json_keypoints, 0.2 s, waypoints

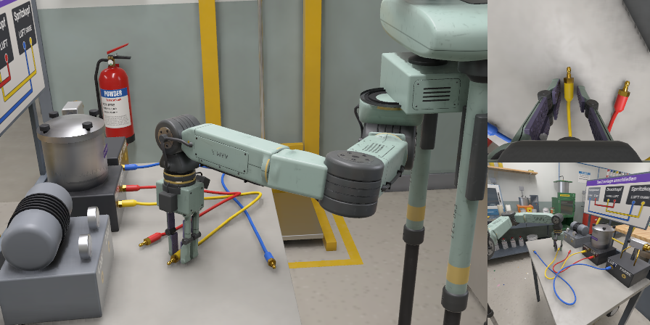R 681 118 870, 5 6 -100, 79 -61 0, 29. Base. Camera 589 1200 1503, -4 -92 -38, -100 5 -3
{"arm": {"points": [675.0, 109.9, 989.9, 661.5, 132.5, 870.2, 700.6, 102.7, 870.3]}, "base": [0.0, 0.0, 0.000]}

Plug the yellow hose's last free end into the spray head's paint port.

{"arm": {"points": [675.0, 109.9, 990.0, 673.0, 123.7, 870.4, 689.1, 111.5, 870.5]}}
